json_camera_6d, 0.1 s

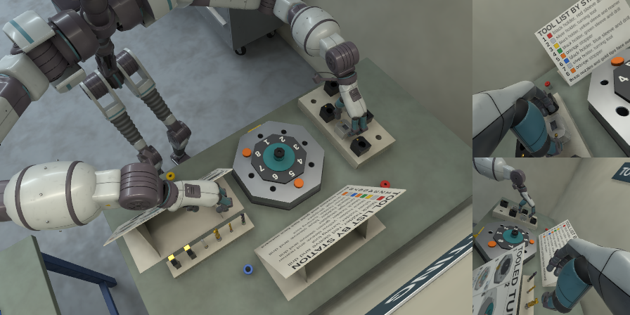R -81 134 923, 7 46 88, 99 -12 -2, 46, tips 21 25 153, 34 91 155, 9 91 155. L 402 -125 1224, 7 47 88, -52 -73 43, 61, tips 21 -17 153, 34 -99 154, 9 -98 155. Base. Camera 1164, -7 -46 -89
{"right": {"position": [-0.081, 0.134, 0.923], "rotation": [-0.091, -0.879, 0.468, 0.993, -0.115, -0.024], "gripper": 0.046, "thumb": [0.021, 0.025, 0.153], "index": [0.034, 0.091, 0.155], "middle": [0.009, 0.091, 0.155]}, "left": {"position": [0.402, -0.125, 1.224], "rotation": [-0.849, 0.492, -0.192, -0.523, -0.734, 0.433], "gripper": 0.061, "thumb": [0.021, -0.017, 0.153], "index": [0.034, -0.099, 0.154], "middle": [0.009, -0.098, 0.155]}, "base": [0.000, 0.000, 0.000]}

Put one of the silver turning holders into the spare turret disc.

{"right": {"position": [-0.081, 0.134, 0.923], "rotation": [-0.091, -0.879, 0.468, 0.993, -0.115, -0.024], "gripper": 0.046, "thumb": [0.021, 0.024, 0.153], "index": [0.034, 0.092, 0.155], "middle": [0.009, 0.091, 0.155]}, "left": {"position": [0.403, -0.118, 1.237], "rotation": [-0.849, 0.492, -0.192, -0.523, -0.734, 0.433], "gripper": 0.061, "thumb": [0.021, -0.017, 0.153], "index": [0.034, -0.099, 0.154], "middle": [0.009, -0.098, 0.155]}, "base": [0.000, 0.000, 0.000]}
